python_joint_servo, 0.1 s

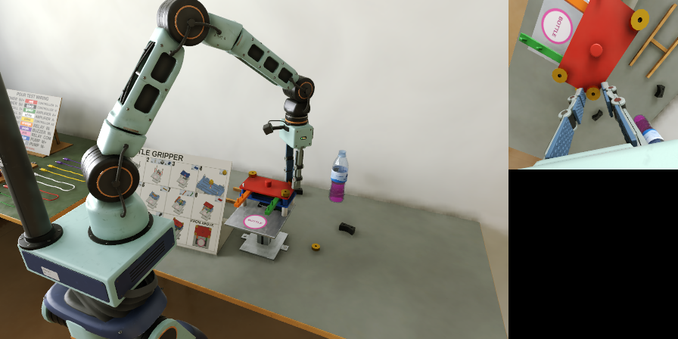R joints 35 28 -3 97 1 55 7, 434 -303 234, 0 0 -100, 71 71 0, 35. Torso joints 372. Base. Camera -457 -562 743, 81 35 -46, 40 -92 0
arm.servo_j([0.605, 0.491, -0.049, 1.695, 0.025, 0.955, 0.122])
arm.gripper.move(0.035)
torso.move(0.372)
base.move(0.000, 0.000, 0.000)

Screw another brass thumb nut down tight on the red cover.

arm.servo_j([0.686, 0.490, 0.057, 1.697, -0.033, 0.954, -0.330])
